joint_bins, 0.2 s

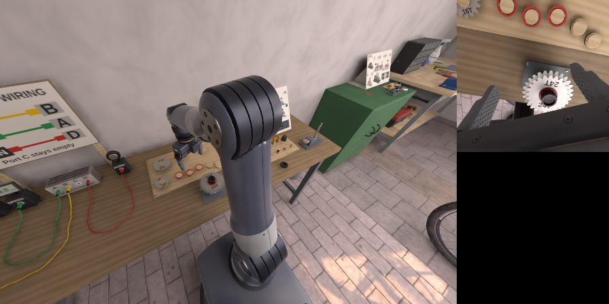R joints -9 23 89 0 68 -20, 470 62 185, -1 0 -100, 49 -87 0, 99. Torso joints 530. Base. Camera 12 117 688, 62 -31 -72, -45 -89 0

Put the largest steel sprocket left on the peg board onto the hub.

119 150 101 127 132 139 236 128 128 128 128
